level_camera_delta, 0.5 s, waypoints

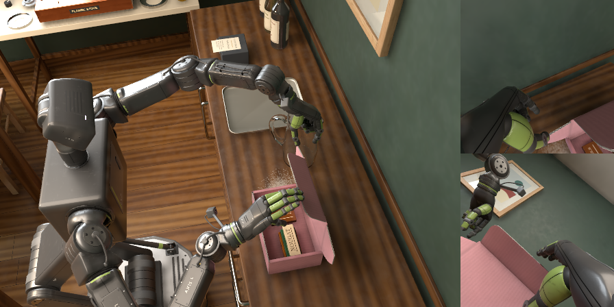R 95 987 569, 91 33 25, 26 -93 26, 96, tips 15 -12 123, 21 101 126, 4 106 125, -13 107 122, -28 104 102. L 164 1006 802, 0 94 -35, -98 -6 -16, 21, tips 15 -22 125, 15 -73 126, 7 -43 75, -10 -40 66, -21 -39 59. Base. Camera 1243, -5 80 60, 100 6 0

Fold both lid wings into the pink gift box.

R486491473500500500500t500500500i500504499r500500500 L500500500500500500501t500500500i500500500m500500500r499500500l500500500 B500500500
